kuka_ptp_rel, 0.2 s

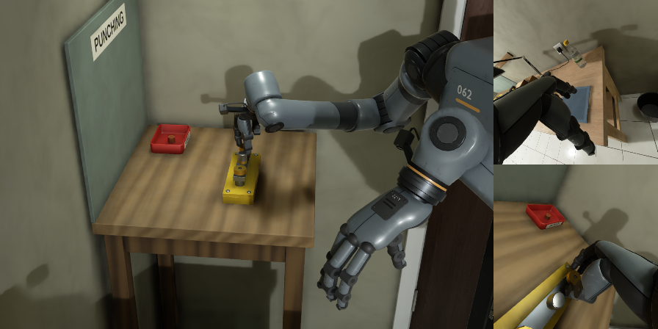R joints -20 41 16 123 8 -113 96, 322 -563 74, 1 0 -100, -24 -97 0, 34, tips 17 22 123, 26 72 124, 6 72 125, -13 40 65. L joints 41 62 -29 142 51 -101 69, 484 147 255, 0 0 -100, -100 0 0, 96, tips 17 13 122, 29 -106 123, 6 -107 125, -18 -107 121. Torso joints 675. Base. Camera 931 685 822, -38 -78 -50, -90 44 0

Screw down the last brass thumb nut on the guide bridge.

R: PTP_REL {A1 -0.89, A2 2.45, A3 0.21, A4 0.73, A5 2.78, A6 -0.37, A7 1.77}
R: GRIP(33.9)
R: SET_ring({ring_x 0.1, ring_y 0.1, ring_z 0.9})
L: PTP_REL {A1 -0.06, A2 0.02, A3 -0.03, A4 0.03, A5 -0.06, A6 0.04, A7 0.01}
